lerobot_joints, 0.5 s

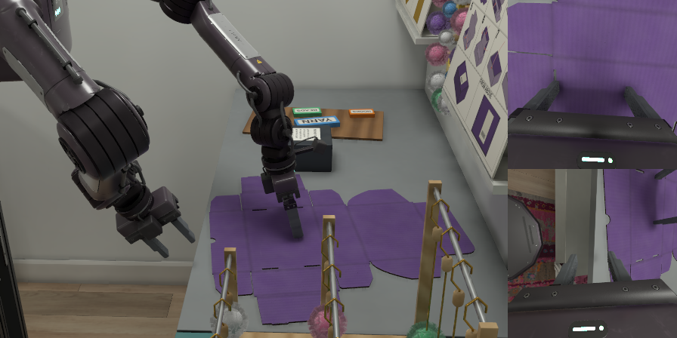R joints 54 43 -130 115 20 -52 10, 306 -74 46, 48 26 -84, 87 1 50, 50. L joints 67 8 -110 55 -49 -16 138, 549 50 17, 22 0 -98, 0 -100 0, 110. Torso joints 849. Base. Camera 386 -1223 767, 6 89 -44, 100 -7 -2
{"right_j1.pos": 53.6, "right_j2.pos": 42.6, "right_j3.pos": -129.7, "right_j4.pos": 115.1, "right_j5.pos": 19.8, "right_j6.pos": -52.3, "right_j7.pos": 9.8, "right_grip.pos": 45, "left_j1.pos": 66.6, "left_j2.pos": 7.8, "left_j3.pos": -110.5, "left_j4.pos": 55.3, "left_j5.pos": -49.3, "left_j6.pos": -16.1, "left_j7.pos": 138.4, "left_grip.pos": 100, "t1.pos": 849.0, "forward.pos": 0.0, "left.pos": 0.0, "turn_left.pos": 0.0}

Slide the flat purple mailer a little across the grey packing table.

{"right_j1.pos": 53.6, "right_j2.pos": 42.7, "right_j3.pos": -129.7, "right_j4.pos": 115.0, "right_j5.pos": 19.8, "right_j6.pos": -52.2, "right_j7.pos": 9.8, "right_grip.pos": 45, "left_j1.pos": 65.8, "left_j2.pos": 11.9, "left_j3.pos": -111.2, "left_j4.pos": 65.6, "left_j5.pos": -49.2, "left_j6.pos": -21.2, "left_j7.pos": 142.9, "left_grip.pos": 100, "t1.pos": 849.4, "forward.pos": 0.0, "left.pos": 0.0, "turn_left.pos": 0.0}
